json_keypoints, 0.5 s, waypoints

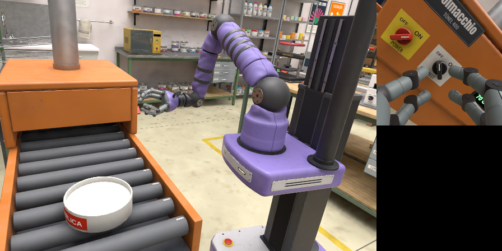R 404 -358 163, 98 19 0, 13 -70 70, 25, tips 18 -21 146, 18 20 147, -18 20 147, -18 -20 147. Camera 575 701 485, -31 -88 -36, -95 30 8
{"arm": {"points": [286.3, -380.2, 163.1, 401.2, -342.2, 146.8, 407.3, -373.6, 178.6], "thumb": [18.4, -21.1, 146.5], "index": [18.4, 20.1, 146.6], "middle": [-18.4, 20.1, 146.6], "ring": [-18.4, -20.0, 146.6]}}

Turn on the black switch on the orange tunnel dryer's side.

{"arm": {"points": [327.4, -376.5, 159.2, 442.8, -341.4, 145.7, 447.8, -366.9, 171.6], "thumb": [18.4, -16.1, 146.5], "index": [18.4, 15.1, 146.6], "middle": [-18.4, 15.1, 146.6], "ring": [-18.4, -15.0, 146.6]}}
